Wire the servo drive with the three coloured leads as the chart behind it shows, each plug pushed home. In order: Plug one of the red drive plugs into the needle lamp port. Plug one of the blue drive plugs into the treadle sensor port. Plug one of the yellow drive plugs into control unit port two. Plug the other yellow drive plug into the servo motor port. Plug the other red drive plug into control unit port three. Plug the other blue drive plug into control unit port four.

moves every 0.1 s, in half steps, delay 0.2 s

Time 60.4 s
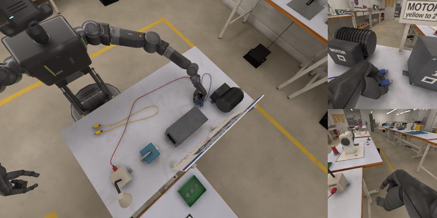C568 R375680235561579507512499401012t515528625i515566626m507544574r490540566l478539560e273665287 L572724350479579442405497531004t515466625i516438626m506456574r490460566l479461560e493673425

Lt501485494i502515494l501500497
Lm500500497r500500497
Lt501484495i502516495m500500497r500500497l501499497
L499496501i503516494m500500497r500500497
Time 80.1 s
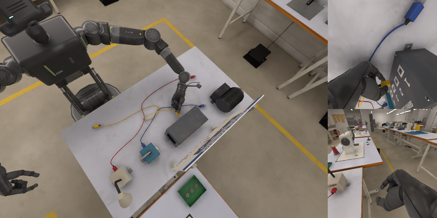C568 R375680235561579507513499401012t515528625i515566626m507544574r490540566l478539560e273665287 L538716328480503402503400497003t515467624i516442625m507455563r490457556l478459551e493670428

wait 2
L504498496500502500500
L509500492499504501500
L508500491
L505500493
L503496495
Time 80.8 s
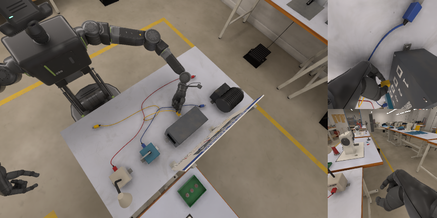C568 R375680235561579507512499401012t515528625i515566626m507544574r490540566l478539560e273665287 L539716326478502403504400497003t515467624i516442625m507455563r490457556l478459551e493671424

L505496493
L505496493
L505496493
hold
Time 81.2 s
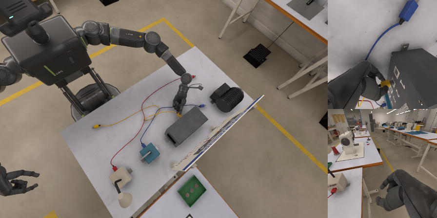C568 R375680235561579507513499401012t515528625i515566626m507544574r490540566l478539560e273665287 L540716325478502403504400497003t515467624i516442625m507455563r490457556l478459551e493671422

L500496497499500501500
L501496499t503487496l500499500
L501496499500500500500
hold
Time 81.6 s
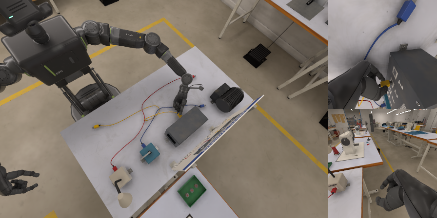C568 R375680235561579507513499401012t515528625i515566626m507544574r490540566l478539560e273665287 L541716325478502403504400497003t514466624i516442625m507455563r490457556l478459551e493671421

hold
L500496494t505478492i504521491m500500501r500500501l501501501
L503496492500498500500t506468485i507532483
L505494490500498503500t506467484
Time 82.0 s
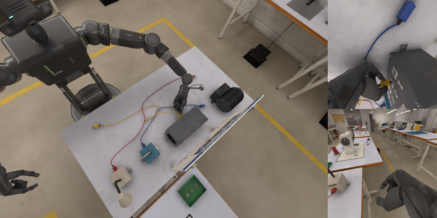C568 R375680235561579507513499401012t515528625i515566626m507544574r490540566l478539560e273665287 L541716325477502403504400497003t515466624i516442625m507455563r490457556l478458551e493671420

L505494490i506533482m500500499r500500499
L505494490500500503500l500499499
L503492492
L503492492
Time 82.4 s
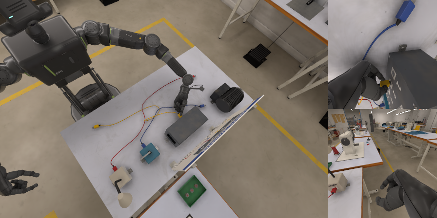C568 R375680235561579507513499401012t515528625i515566626m507544574r490540566l478539560e273665287 L542716324478502402506400496001t514464623i516441625m507455563r490457557l478459552e493672418

hold
hold
L501490489499496501500
L501488486501494504500t509469485
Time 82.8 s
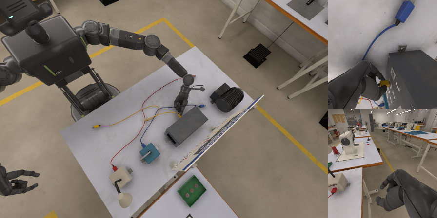C568 R375680235561579507513499401012t515528625i515566626m507544574r490540566l478539560e273665287 L542716324478503403507400496001t513464623i516441625m507455563r490457556l478458551e493672417

L502486485
L502486482500496503500
L504486480
L504486480497498503500
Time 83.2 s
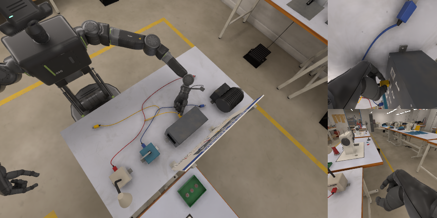C568 R375680235561579507513499401012t515528625i515566626m507544574r490540566l478539560e273665287 L542716323480504402509401494001t514464623i516441625m507455563r490457556l478458551e493671417

hold
Lt505469485i507535481
hold
hold
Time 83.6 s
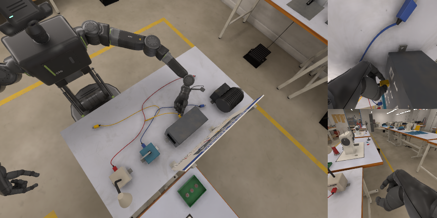C568 R375680235561579507513499401012t515528625i515566626m507544574r490540566l478539560e273665287 L542716322480504402511401494001t514464623i516441625m507455563r490457556l478458551e493671415

L500490492496502496500t503484494i503519493
L500494497495504491500t501500500i500501500
L499496499495504488500t501501500i500499500
L500498500t501502500i500499500
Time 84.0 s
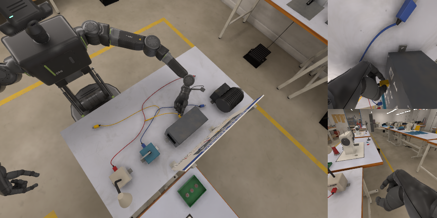C568 R375680235561579507512499401012t515528625i515566626m507544574r490540566l478539560e273665287 L543716322479503402509401495001t513463623i515440626m507455563r490457556l478458551e493671416

L499500501497502494500t501502500i500499499
Lt501502500i500498499
L498500504t501505501i500496500m500501504r500501504l500502503
L498498507t501506501l500501503
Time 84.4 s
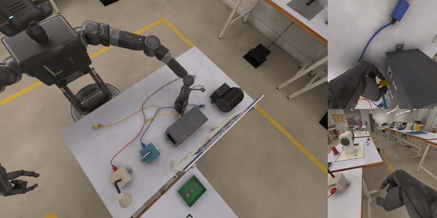C568 R375680234561579507512499401012t515528625i515566626m507544574r490540566l478539560e273665287 L543716322478503403504400496005t513466623i515438626m507455563r490457556l478458551e493672416

L502496523t501504501i500498500m499501508r500502507l501502506
L505488541499502499500m499500505l500501503
L496466552498508491500r500500503l500500503
L476442545494516481500m500500502r500500502l500500502
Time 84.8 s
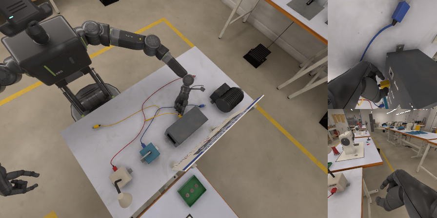C568 R375680234561579507513499401012t515528625i515566626m507544574r490540566l478539560e273665287 L543716324478502403504400497012t514472624i515434626m507456567r490459560l478459554e493672418

L445428520490526468500m500500502r500500502
L417434494488534460500m500500502
L394456477488538454500m500500502r500500502l501500501
L383476474488540454500m500500502
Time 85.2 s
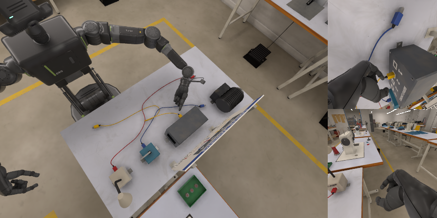C568 R375680235561579507513499401012t515528625i515566626m507544574r490540566l478539560e273665287 L536705332465502406488401502012t515472624i515434625m506457572r490459565l478460558e493666434

L380488473488540454500m500500502
L380492473488540454500l500501501
L378496475488540454500e498492510
L378496475487540455500e501490499
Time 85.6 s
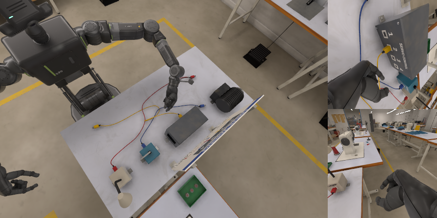C568 R375680235561579507513499401012t515528625i515566626m507544574r490540566l478539560e273665287 L511701327443511419459411517012t515472624i515434625m506457574r490459566l479460559e491666441

L377494473487540455500
R499498501 L378494472488540454500
L376492472487540453500
L376492472488540454500
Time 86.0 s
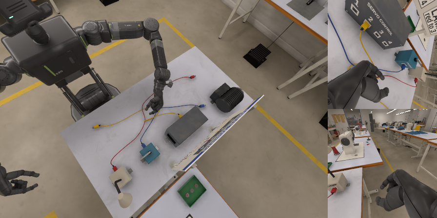C568 R375680235561579507512499401012t515528625i515566626m507544574r490540566l478539560e273665287 L489701322429523433442427536012t515472624i515434625m506457574r490459566l479461560e491664441

L376492472487540455500
L377492473487540455500e510488443
L375494475488538454500
L375496475488538454500
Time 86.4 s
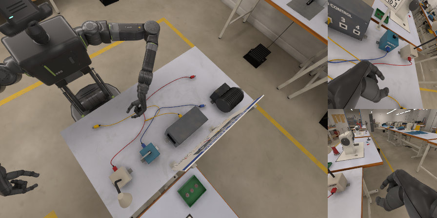C568 R375680234561579507512499401012t515528625i515566626m507544574r490540566l478539560e273665287 L460701316424546454436455562012t515472624i515434625m506457574r490459566l479461560e494663430

L375508475488538454500
L382522476487538455500
L405540480488534460500
L429554486491530465500e487524428
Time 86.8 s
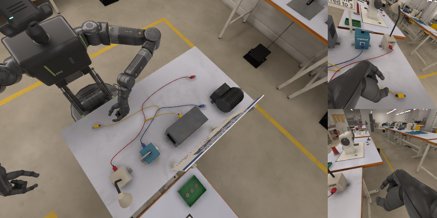C568 R375680234561579507512499401012t515528625i515566626m507544574r490540566l478539560e273666287 L435702311432566470445481581012t515472624i515434625m506457574r490459566l479461560e494663412

L455554492493520477500e489524451
L475542496495510488500
L489524499
hold
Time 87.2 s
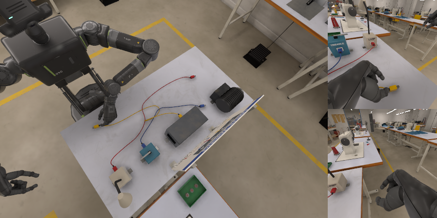C568 R375680234561579507512499401012t515528625i515566626m507544574r490540566l478539560e273666287 L422713309442578477459496591012t515472624i515434625m506457574r490459566l479461560e492668402

L500498503500500500500
hold
hold
L493510498
L485522495
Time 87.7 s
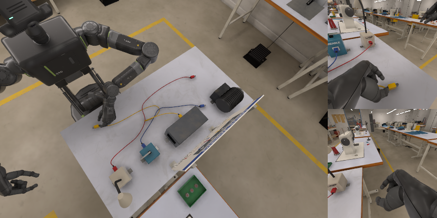C568 R375680234561579507513499401012t515528625i515566626m507544574r490540566l478539560e273666287 L421715309443579477459497591012t515472624i515434625m506457574r490459566l479461560e491669401

L478532493
L476532492
L478528493
L483520496
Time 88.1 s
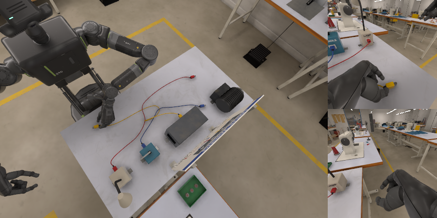C568 R375680234561579507512499401012t515528625i515566626m507544574r490540566l478539560e273666287 L418719307443579477460497591012t515472624i515434625m506457574r490459566l479461560e490673399

L492510500
L497504503
hold
hold
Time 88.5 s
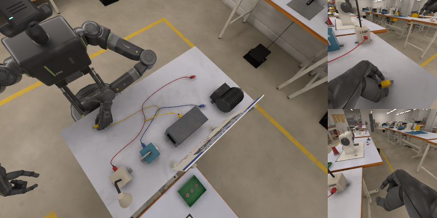C568 R375680234561579507512499401012t515528625i515566626m507544574r490540566l478539560e273666287 L415724306443579477459497591012t515472624i515434625m506457574r490459566l479461560e488678396

hold
Lt501496500i500504500
hold
Lt500496500i500505500
Lt500496500i500505500
Li500505500
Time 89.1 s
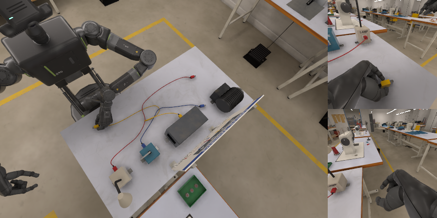C568 R375680234561579507513499401012t515528625i515566626m507544574r490540566l478539560e273666287 L415725306443579477459497591007t515469624i516437625m506457574r490459566l479461560e488678396

Lt500496500i500503500
Lt500496499i501505499r500500499
Lt501491497i502510496m500500497r500500497l500499498
Lt501487495i502514494l501500497
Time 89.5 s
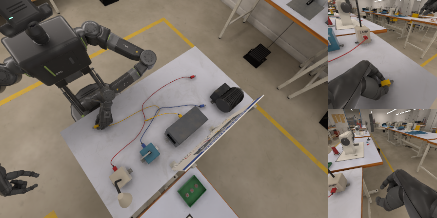C568 R375680234561579507513499401012t515528625i515566626m507544574r490540566l478539560e273666287 L415724306443579477459497591004t515467625i515440626m506457574r490459566l479461560e488678396

Li502513495m500500497r500500497l501499497
Lt501485496i502513496m500500497r500500497l501499497
Lm500500497r500500497
Lm500500497r500500497l500500498
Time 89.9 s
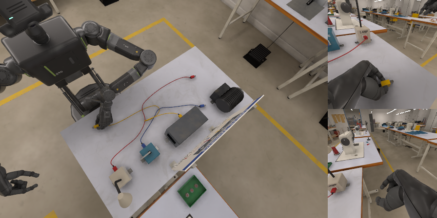C568 R375680234561579507513499401012t515528625i515566626m507544574r490540566l478539560e273666287 L415725306443579477459497591002t515466624i516441625m506456571r490459563l479460557e488678396

Lm500500497r500500497l500500498
hold
L501494501t502487495i503514495m500500497r500499497l500499498
L503478503
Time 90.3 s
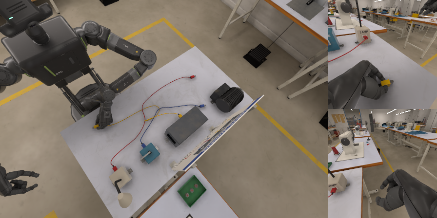C568 R375680234561579507513499401012t515528625i515566626m507544574r490540566l478539560e273666287 L415725306443579477459497591002t515465624i516441626m506456567r490459559l479460554e488678396

L505458503500496503500m500500497l500499498e506470500
L512446505503486516500r499499499
L521440508508474530500
L533438510510466542500i501514495m500499499r499499499
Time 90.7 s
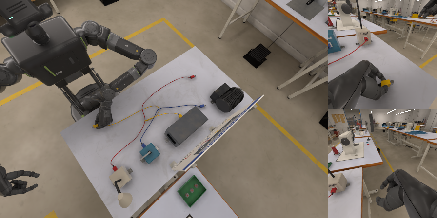C568 R375680234561579507513499401012t515528625i515566626m507544574r490540566l478539560e273665287 L415721306442578477459497591002t515465624i517441626m507456565r490459557l479459552e489676396

L545434514512460546500
L557444516511458549500
L565456519511458549500e512488567
L574472520511460549500
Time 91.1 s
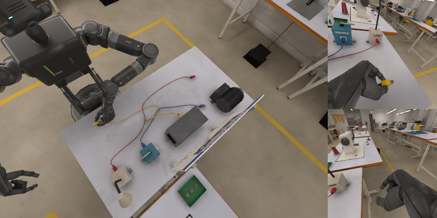C568 R375680234561579507513499401012t515528625i515566626m507544574r490540566l478539560e273665287 L421708307430564467443478579002t515465624i516441625m507455563r490458556l478459551e491673404

L581480522511460549500
L582494523513460547500
L581496522513458547500
L581498522511458549500
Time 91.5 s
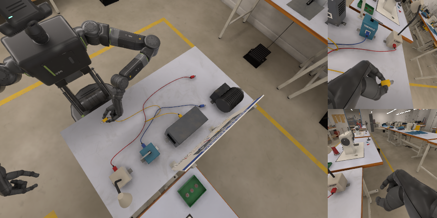C568 R375680234561579507513499401012t515528625i515566626m507544574r490540566l478539560e273665287 L435700310424541450435450557002t515465624i516441625m507455563r490458556l478459551e493671418

L579498523511458549500
L578498521512460546500e496490549
L577498523512460546500e495488542
L578496521512460546500e494490538
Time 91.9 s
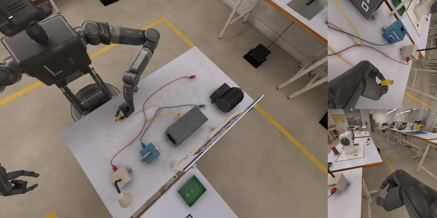C568 R375680234561579507513499401012t515528625i515566626m507544574r490540566l478539560e273665287 L452699313432522430443425533002t515465624i516441625m507455563r490458556l478459551e492672431

L575496521511458549500e494492535
L575494521511458549500
L574496520512460546500
L567494518510464542500
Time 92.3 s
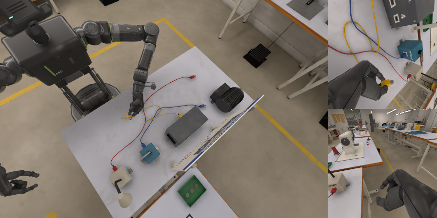C568 R375680234561579507513499401012t515528625i515566626m507544574r490540566l478539560e273666287 L471698317453507412469405509002t515465624i516441625m507455563r490458556l478459551e491669441

L559494515509468537500
L545496511507476529500
L531496510505484520500
L517496507502490509500
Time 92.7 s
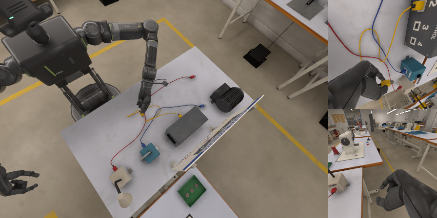C568 R375680234561579507513499401012t515528625i515566626m507544574r490540566l478539560e273666287 L484698320472503404494400499002t515465624i516441625m507455563r490458556l478459551e490668443

L505496503500496503500
hold
hold
hold
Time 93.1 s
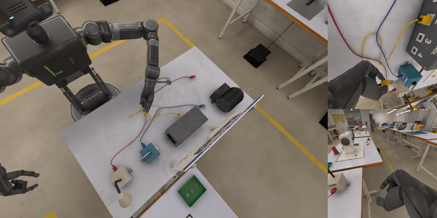C568 R375680234561579507513499401012t515528625i515566626m507544574r490540566l478539560e273666287 L489697321480503402503400497002t515465624i516441625m507455563r490458556l478459551e490668444

hold
hold
L496500501t503487496r500499500
hold
L499498501
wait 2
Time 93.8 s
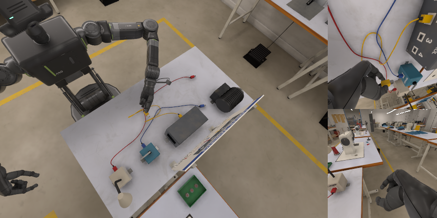C568 R375680234561579507513499401012t515528625i515566626m507544574r490540566l478539560e273666287 L488698320480503402503400497003t516466624i516441625m507455563r490457556l478459551e490668444

hold
B500504500
B501512500
B502520500
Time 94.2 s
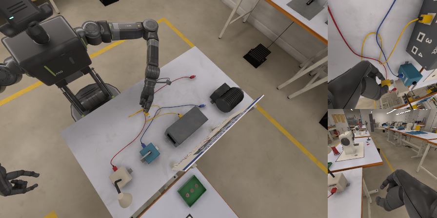C568 R375680235561579507513499401012t515528625i515566626m507544574r490540566l478539560e273666287 L489697321480503402503400497003t516466624i516441625m507455563r490457556l478459551e491668444

B504529500
B504536500
B505544499
B505550499
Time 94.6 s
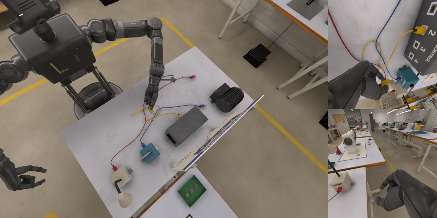C568 R385680241561579507513499401012t515528625i515566626m507544574r490540566l478539560e283666294 L499697327480503402503400497003t516466624i516441625m507455563r490457556l478459551e500668451

B506555499
B507559500
B507564500
B507568500
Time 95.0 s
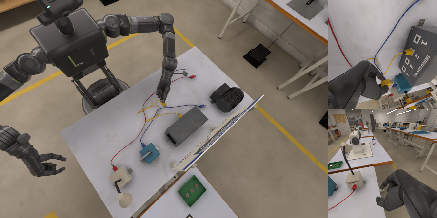C568 R404680254561579507512499401012t515528625i515566626m507544574r490540566l478539560e303666307 L518697340480503402503400497003t516466624i516441625m507455563r490457556l478459551e520668463

B508569499
B508571499
B508570499
B507569500
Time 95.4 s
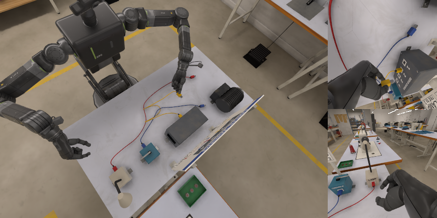C568 R426680268561579507512499401012t515528625i515566626m507544574r490540566l478539560e321666319 L540697354479503402503400497003t516466624i516441625m507455563r490457556l478459551e539668475

Lt500487496 B507566500
B507564500
B506558499
B506555499
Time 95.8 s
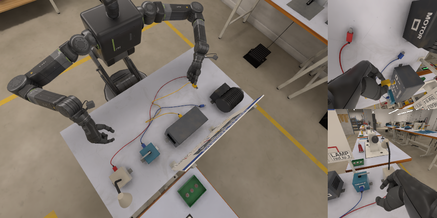C568 R454680287561579507512499401012t515528625i515566626m507544574r490540566l478539560e352666339 L568698372479502402503400497003t516466624i516441625m507455563r490457556l478459551e570668495

B506549500
B505541500
B504535500
B503527500
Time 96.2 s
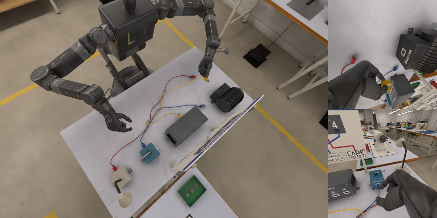C568 R471680297561579507512499401012t515528625i515566626m507544574r490540566l478539560e367666349 L585698383479502402503400497003t515466624i516441625m507455563r490457556l478459551e585668505

B502519500
B501510500
hold
hold
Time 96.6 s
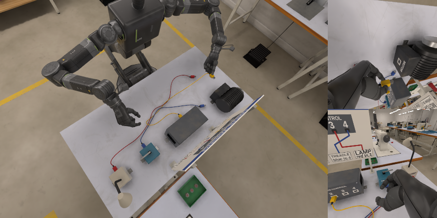C568 R480680303561579507512499401012t515528625i515566626m507544574r490540566l478539560e377665356 L594698388479502402503400497003t515466624i516441625m507455563r490457556l478459551e595668511

hold
hold
hold
hold
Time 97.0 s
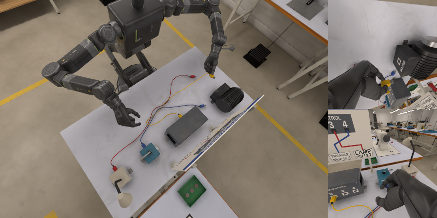C568 R479680303561579507512499401012t515528625i515566626m507544574r490540566l478539560e378666356 L593697388479503402503400497003t515466624i516441625m507455563r490457556l478459551e596668512

hold
L499500501
L501512499
L507528496
L515546492
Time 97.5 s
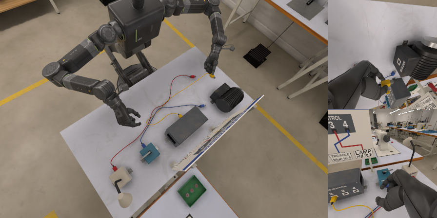C568 R480680303561579507512499401012t515528625i515566626m507544574r490540566l478539560e378666356 L593698388479503402503400497003t515466624i516441625m507455563r490457556l478459551e596668512

L522558488
L525560483
L525556480500498500500
L524542479
